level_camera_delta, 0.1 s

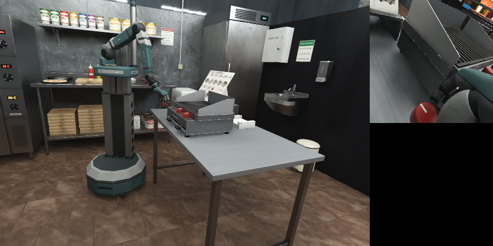R -143 310 1562, 14 97 18, 78 0 -62, 18, tips 18 24 124, 18 68 125, 6 45 62. Base. Camera 1205, 2 29 96, 100 -6 0

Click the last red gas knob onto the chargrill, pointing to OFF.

R503493490500502501485t502530490i502472490m500500500
